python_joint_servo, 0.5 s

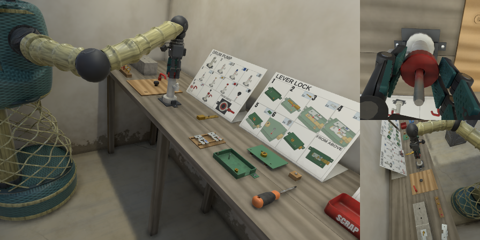R joints 125 83 72 99 96 106 -139, 606 -648 1012, 0 0 -100, 42 91 -1, 50. Torso joints 516. Camera -170 -1532 1348, 63 63 -45, 75 -65 13
arm.servo_j([2.181, 1.454, 1.260, 1.729, 1.680, 1.857, -2.433])
arm.gripper.move(0.050)
torso.move(0.516)

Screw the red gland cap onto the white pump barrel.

arm.servo_j([2.191, 1.452, 1.248, 1.735, 1.679, 1.856, -2.059])
arm.gripper.move(0.042)
